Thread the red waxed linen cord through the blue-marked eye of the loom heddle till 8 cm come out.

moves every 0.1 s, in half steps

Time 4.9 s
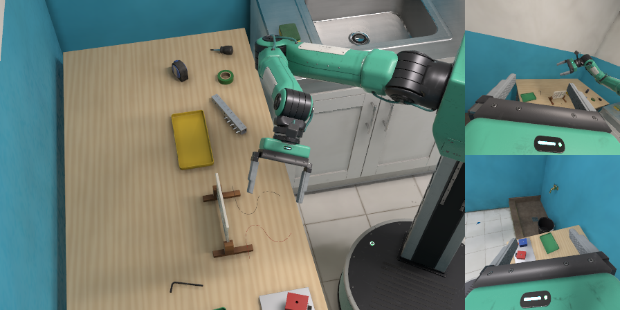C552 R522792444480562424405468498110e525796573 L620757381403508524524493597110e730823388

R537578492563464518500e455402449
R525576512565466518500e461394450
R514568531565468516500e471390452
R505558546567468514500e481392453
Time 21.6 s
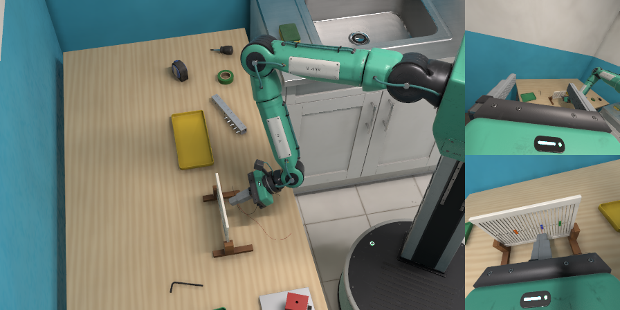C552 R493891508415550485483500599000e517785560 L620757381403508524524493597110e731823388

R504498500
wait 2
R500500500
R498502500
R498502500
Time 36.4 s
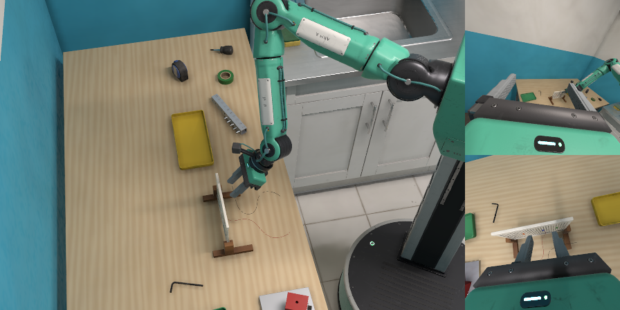C552 R495875509439578490483500599040e524758573 L620757381403508524524493597110e731823388

R530536504494500534500
R526528504494500530500
R520520503497500524500
R512512503
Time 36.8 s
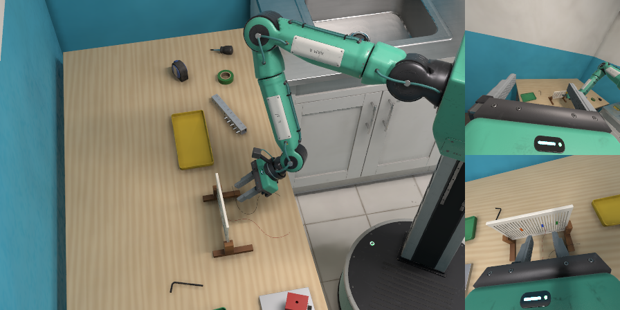C552 R499881509425565487483500599040e520769567 L620757381403508524524493597110e731823388

R506502500500500504500
hold
R504498502
R504500500
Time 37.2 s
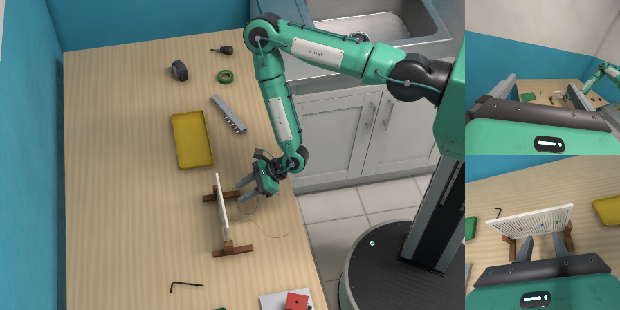C552 R500881510425564487483500599040e519771567 L620757381403508524524493597110e731823388

R507508490498500508500
R509520481497500514500
R512530475497500520500
R512532473497500522500
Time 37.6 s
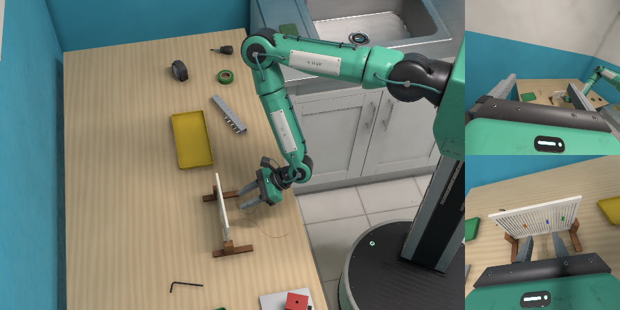C552 R501887505418555486483500599040e518780562 L620757381403508524524493597110e731823388

R512528475497500520500
R511520479497500516500
hold
R504500498500500504500
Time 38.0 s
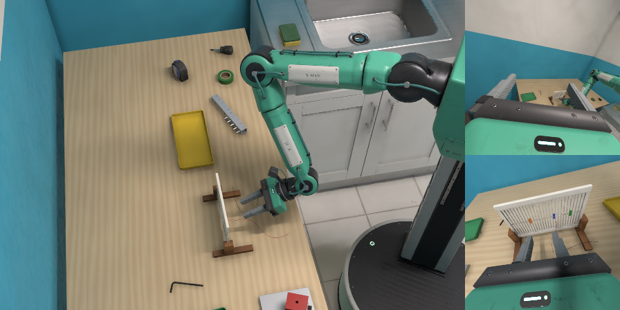C552 R502890501413547485483500599040e517791556 L620757381403508524524493597110e731823388

hold
hold
R493504512500500500496
R487512523
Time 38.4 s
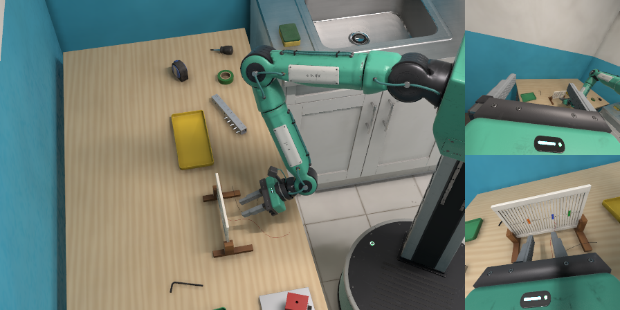C552 R501891503413547485483500599037e517791556 L620757381403508524524493597110e731823388

R482516531
R480518535
R482516531
R487512523
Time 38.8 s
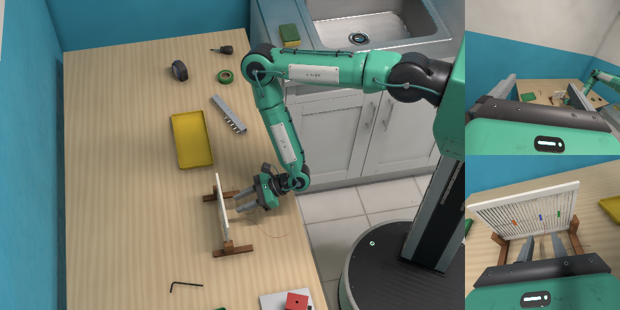C552 R497896509413547485483500599036e517790558 L620757381403508524524493597110e731823388

R493504514
hold
hold
hold
R496506500500500504480
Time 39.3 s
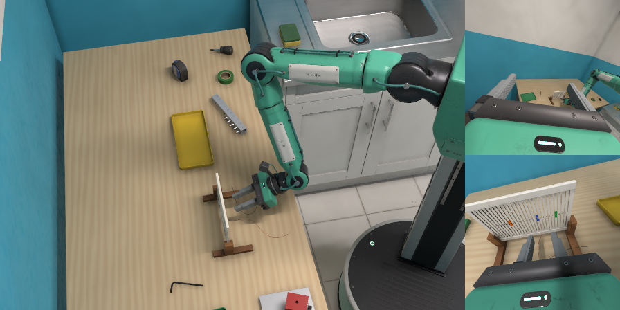C552 R496896510413547485483500599036e517790558 L620757381403508524524493597110e731823388

R488514497498500508500
R484520497497500512500
R482522499497500514500
R484520499499500512500
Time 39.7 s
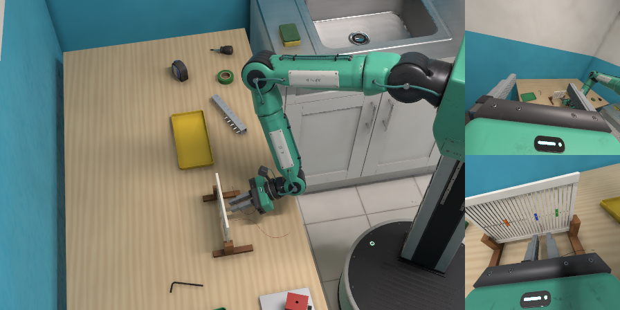C552 R492901510410540484483500599016e518797555 L620757381403508524524493597110e731823388

R486512497500500508500
R486504497500502506500
R486502499
R490500499498500504500
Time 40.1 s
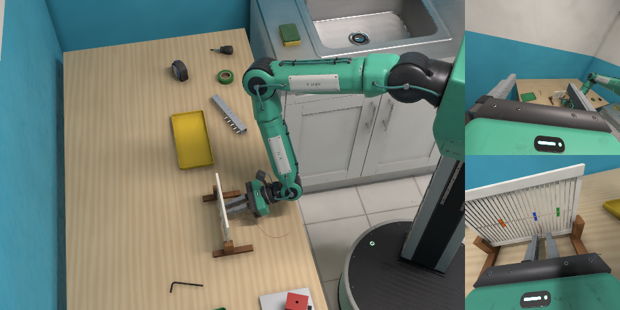C552 R489903509408536485483500599016e518800553 L620757381403508524524493597110e731823388

R494498500
R498498500
R500496500
hold
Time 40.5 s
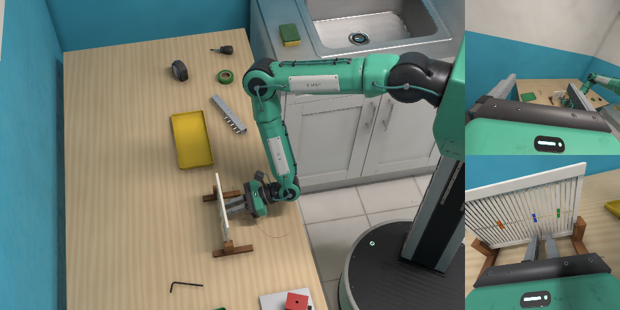C552 R488903509407534484483500599016e519801553 L620757381403508524524493597110e731823388

hold
R502498500500500500484
hold
hold
